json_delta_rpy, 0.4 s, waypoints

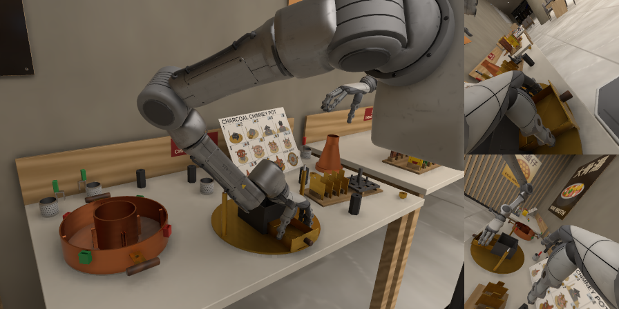R 541 -362 320, 10 41 -91, 24 88 42, 104, tips 9 -10 133, 25 112 135, 7 113 135, -11 113 131. L 375 -1 40, 2 -7 -100, -2 100 -7, 92, tips 9 7 133, 25 -101 136, 8 -102 136, -10 -102 131. Base. Camera -199 653 577, 76 -55 -34, -57 -82 3

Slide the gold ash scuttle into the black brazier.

{"right": {"position": {"x": -0.1, "y": 0.0, "z": 0.1}, "ring": {"ring_x": 0.0, "ring_y": -0.1, "ring_z": 0.0}}, "left": {"position": {"x": 6.8, "y": 0.9, "z": -1.3}, "grip": 0.75, "thumb": {"thumb_x": -8.0, "thumb_y": -22.2, "thumb_z": 2.0}, "index": {"index_x": -0.4, "index_y": 13.1, "index_z": 0.8}, "middle": {"middle_x": -0.2, "middle_y": 6.8, "middle_z": 0.0}, "ring": {"ring_x": 0.0, "ring_y": 5.8, "ring_z": 0.9}}, "base": {"forward": -0.1, "left": 0.0, "turn_left": 0.0}}
